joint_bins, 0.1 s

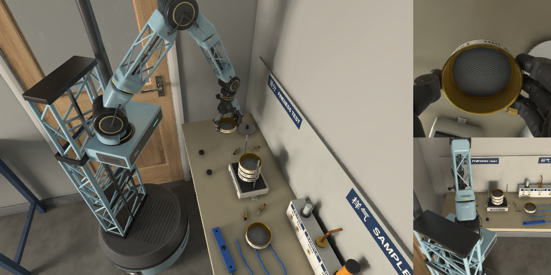R joints -35 36 9 118 -13 27 6, 481 388 116, 0 0 -100, 67 74 0, 97, tips 0 -62 176, 30 52 178, 0 59 178, -30 50 178. Torso joints 569. Base. Camera 689 -664 1093, -21 67 -71, 96 28 -2

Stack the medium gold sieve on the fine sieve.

133 120 130 128 129 135 122 138 128 128 128 128 128 128 128 128 128 128 128 128 128 128 128 128
